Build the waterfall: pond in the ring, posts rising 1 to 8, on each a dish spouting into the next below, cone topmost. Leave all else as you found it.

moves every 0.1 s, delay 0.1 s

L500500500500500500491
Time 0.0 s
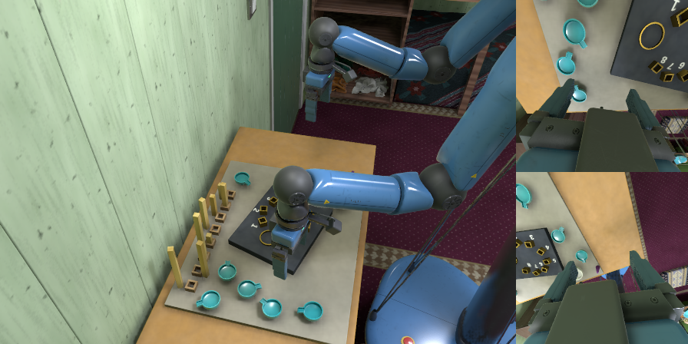C544 R540685508500600500547500588094e616651508 L516707396500600500547500588094e593664409

R499500502500500501500 L503500505500498501500
R497500505501500502500 L507501513501495501500
R496503518502500503500 L512504526501493502500
R497507534503500504500 L517507539501492503500
R500510545503500505500 L521510547501491503500
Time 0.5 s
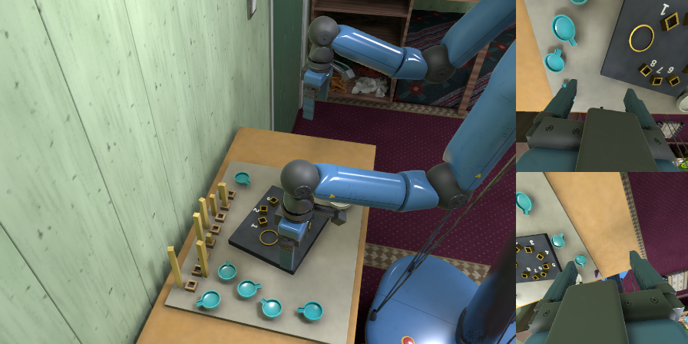C544 R538686513497600502547500588094e616651509 L519709405498600501539500592085e597665411

R502511548502500505500 L522511549502491503500
R507511545502500504500 L524510548502491503500
R515512542502500503500 L526510546501491503500
R523510538502500503500 L529509543501491503500
R530509533502500503500 L532508540502491503500
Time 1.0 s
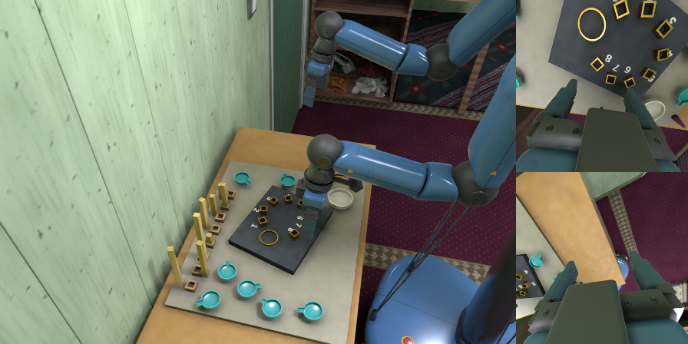C544 R542693538489599505547500588094e622654517 L531714431492600501523501597085e612667414

R536508528 L535507539502491503500
R540508524501500501500 L537507538501490503500
R539507521501500501500 L535508536501490503500
R536507519 L530510534501491502500
R527507515501500500500 L521510528501492502500
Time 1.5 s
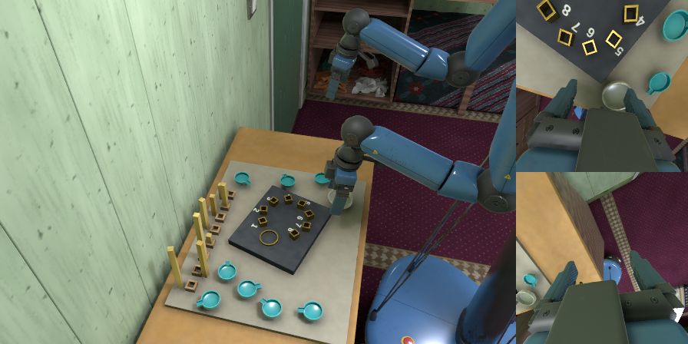C544 R561697553485599507546501589094e639662520 L549719452485599500505501600085e624667409

R516506509501500501500 L512511521501493502500
R507503505 L505509512501495501500
R502501502 L501503505
R500500500
L500500500500500500500
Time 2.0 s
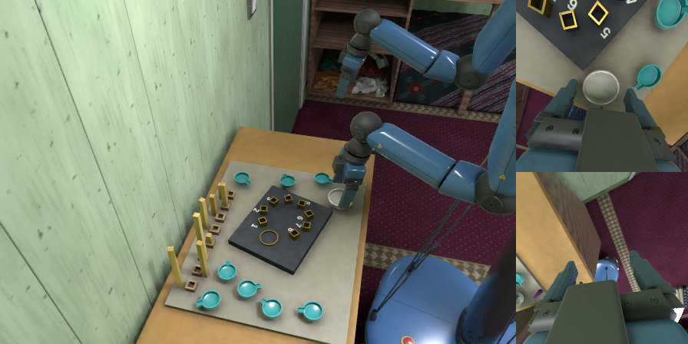C544 R568699557484598508546500589094e646664519 L554722460483599499496500600085e623667408

hold
hold
L500502500
L500506500
L500510499
L500512499
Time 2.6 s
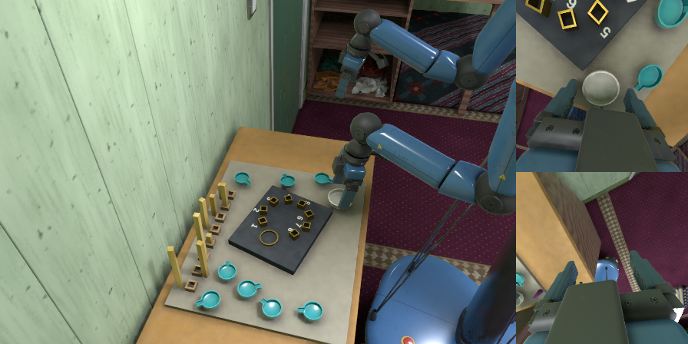C544 R568699557485598508546500589094e646664519 L554724460483599499496500600085e623667408

L500510500
L500506500
L500503500
hold
hold
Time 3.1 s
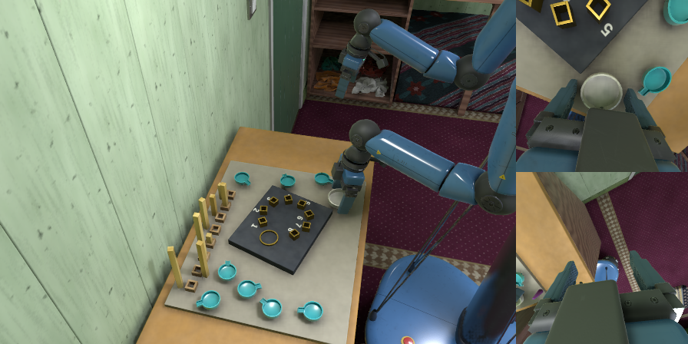C544 R568699557485598508546500589094e646664519 L553728460483599499496500600085e623667408

L500500500500500500460
L500500500500500500460
L500500500500500500460
hold
L500499500500500500460
L500499500500500500490
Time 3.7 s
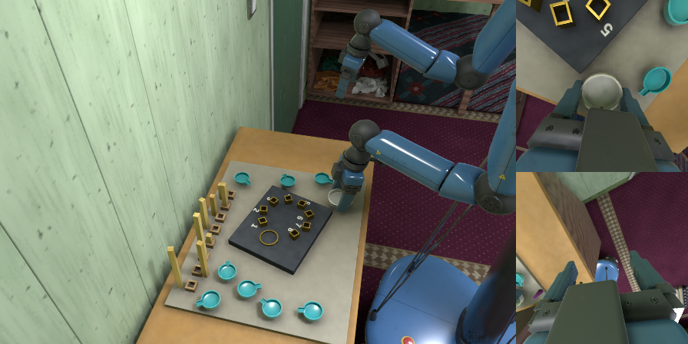C544 R568699557485598508546500589094e646664519 L553729460483599499496500600068e623667408

L500498500500500500490
L500493500500500500490
L498487499500501500500
L490481496501504500500
L479477492501507499500
L469477486501509498500
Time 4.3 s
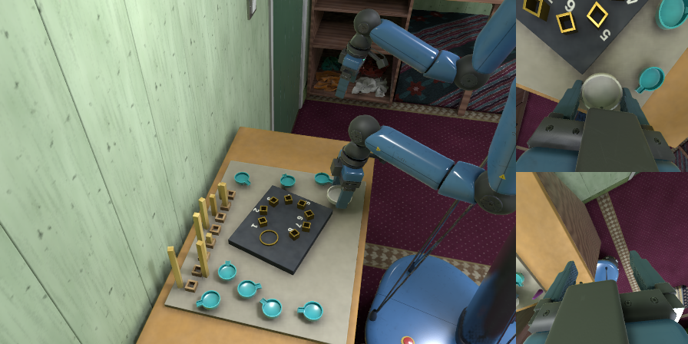C544 R568699557485598508546500589094e646664519 L551723460483599500498499600068e623667408

L462481481501510498500
L459489476501510498500
L459495472501510498500
L460498471501511499500
L461499470501511499500
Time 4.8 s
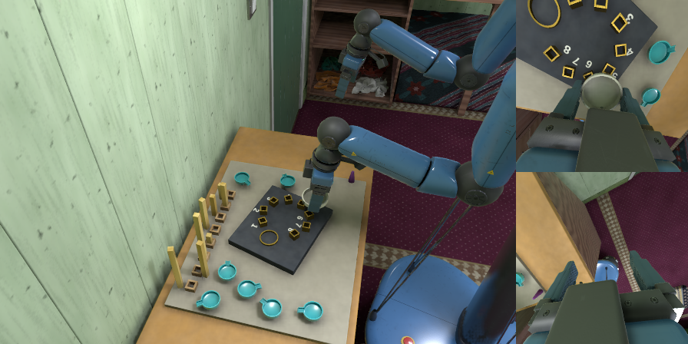C544 R568699557485598508546500589094e646664519 L532715448488599506517496599068e613667415

L462499468500510498500
L463500468500510498500
L465501472501511498500
L469502477501511498500
L476503487500509499500
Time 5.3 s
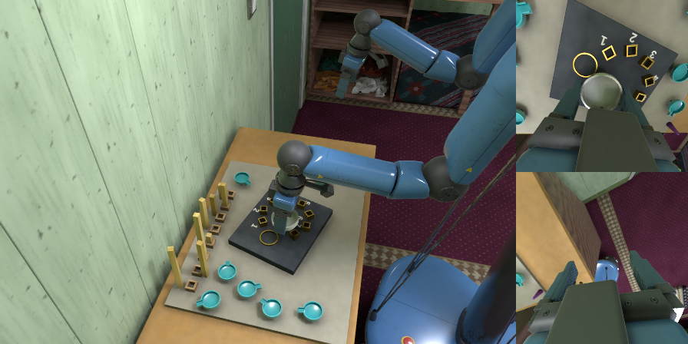C544 R568699557484598508546500589094e646664519 L512715430493599511536492593068e595664415

L484503495500507499500
L492501499500504500500
hold
hold
hold
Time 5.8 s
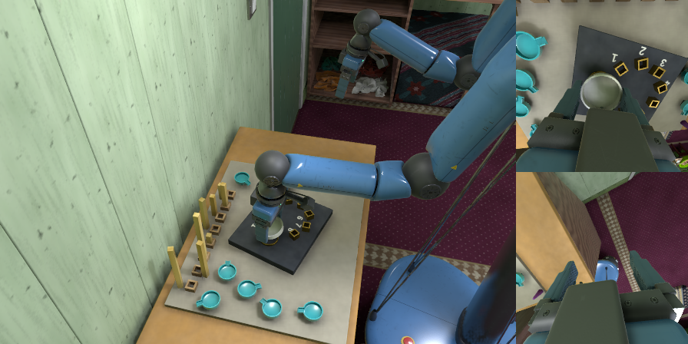C544 R567699557485598508546500589094e646664519 L504717426496599512546491588068e586662415

L500507500
L498514500
L498513499
L498507499
L498504499
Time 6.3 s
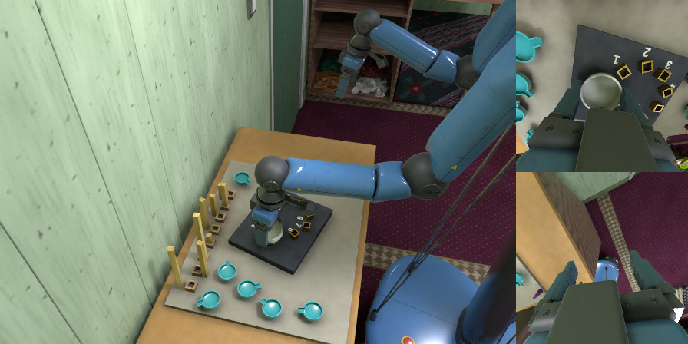C544 R568699557485598508546500589094e646664519 L504721426496599512546491588068e586661415

L498503499
L499502500499500504500
L500501500498500507500
L502502500498500508500
L502503501498500507500
